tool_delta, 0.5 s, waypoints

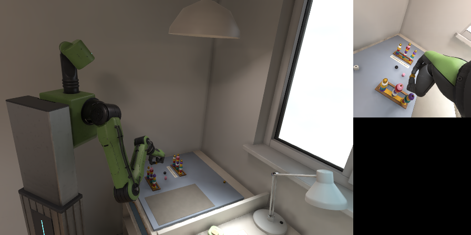R -75 704 1119, -3 99 14, 84 -5 55, 3, tips 18 33 106, 19 58 108, 6 44 67, -10 42 59. Base. Camera 1624, 2 33 94, 100 -7 0

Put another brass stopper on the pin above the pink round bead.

R504479501503501497498t501502499i501496498m500500501r500500500 B500500500
